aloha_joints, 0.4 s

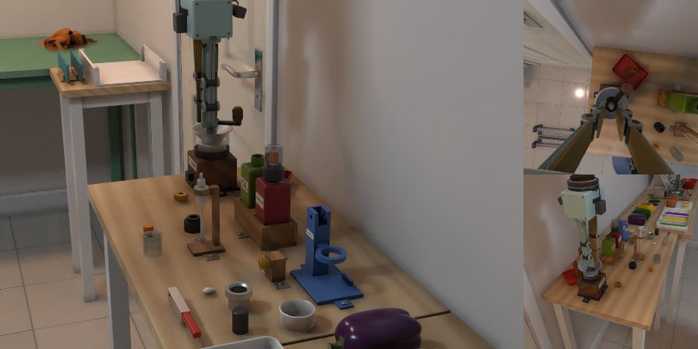R joints -25 42 91 0 46 27, 794 358 160, 1 0 -100, -2 -100 0, 25. Torso joints 160. Camera 334 -1184 629, 33 88 -35, 94 -35 1
[-0.440, 0.737, 1.591, -0.005, 0.809, 0.467, 0.14, 0.160]

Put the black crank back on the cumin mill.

[-0.440, 0.739, 1.592, -0.005, 0.806, 0.467, 0.22, 0.160]
